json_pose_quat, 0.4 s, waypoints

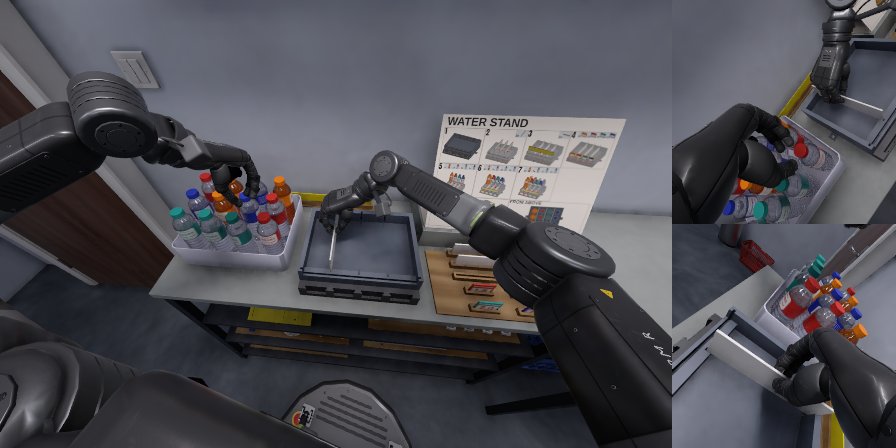R 480 171 113, -3 9 -100, -27 96 10, 0, tips 15 39 124, 23 54 125, 6 53 125, -11 42 56, -22 42 51. L 369 324 281, 0 0 -100, -98 21 0, 16, tips 15 -31 125, 24 -62 125, 6 -62 125, -10 -40 66, -21 -39 60. Base. Head 19 45. Camera 95 29 587, 63 23 -74, 32 -95 -1
{"right": {"position": [0.480, 0.171, 0.113], "rotation": [0.008, 0.135, -0.990, -0.049], "gripper": 0.000, "thumb": [0.015, 0.039, 0.124], "index": [0.023, 0.054, 0.125], "middle": [0.006, 0.053, 0.125], "ring": [-0.011, 0.042, 0.056], "little": [-0.022, 0.042, 0.051]}, "left": {"position": [0.369, 0.324, 0.281], "rotation": [0.001, 0.630, -0.777, 0.002], "gripper": 0.016, "thumb": [0.015, -0.031, 0.125], "index": [0.024, -0.062, 0.125], "middle": [0.006, -0.062, 0.125], "ring": [-0.010, -0.040, 0.066], "little": [-0.021, -0.039, 0.060]}, "base": [0.000, 0.000, 0.000], "head": [0.326, 0.783]}

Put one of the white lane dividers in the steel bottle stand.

{"right": {"position": [0.480, 0.171, 0.097], "rotation": [0.007, 0.130, -0.990, -0.049], "thumb": [0.016, 0.049, 0.120], "index": [0.022, 0.049, 0.123], "middle": [0.006, 0.048, 0.122], "ring": [-0.011, 0.043, 0.056], "little": [-0.021, 0.041, 0.052]}, "left": {"position": [0.369, 0.324, 0.282], "rotation": [0.000, 0.630, -0.777, 0.002], "thumb": [0.015, -0.032, 0.124], "index": [0.023, -0.062, 0.126], "middle": [0.006, -0.063, 0.126]}, "base": [0.000, -0.001, 0.000]}
